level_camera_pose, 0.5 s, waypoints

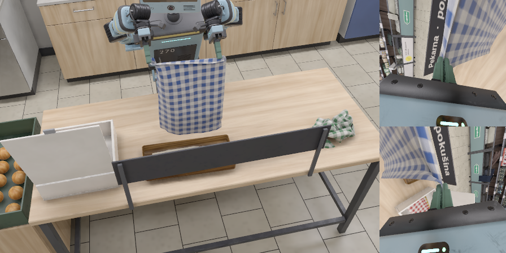R -202 873 1251, 16 68 -72, 13 -74 -66, 2. L 98 905 1310, 14 68 -72, -13 73 67, 2. Base. Camera 1386, -2 71 70, 100 3 0
R449718563516568428513426434002 L525726578514568428487573567002 B500500500

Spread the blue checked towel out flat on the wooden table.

R450719561515567428513426434000 L525726576514568428487573567000
